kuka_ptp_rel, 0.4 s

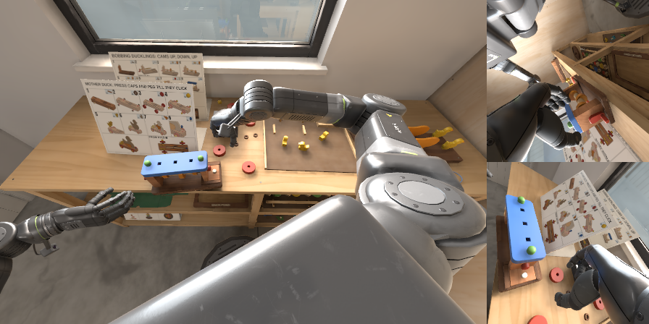R joints 65 55 -67 126 53 -69 43, 429 -149 176, 3 2 -100, 89 45 4, 35, tips 15 12 124, 15 81 125, 6 43 74, -10 40 66, -21 39 59. L joints 9 55 -17 99 126 -66 -167, 415 222 113, 70 -65 -31, 70 71 10, 59, tips 15 -10 124, 22 -84 125, 4 -84 125, -12 -85 122, -27 -86 109. Torso joints 324. Base. Head -27 55. Camera 64 -32 603, 49 -26 -83, -46 -89 1

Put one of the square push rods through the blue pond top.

R: PTP_REL {A1 -3.51, A2 12.65, A3 3.07, A4 -2.18, A5 2.79, A6 5.06, A7 -0.53}
R: GRIP(15.2)
R: SET_thumb({thumb_x 0.0, thumb_y 9.4, thumb_z 0.1})
R: SET_index({index_x 0.1, index_y -7.8, index_z 0.1})
L: GRIP(59.4)
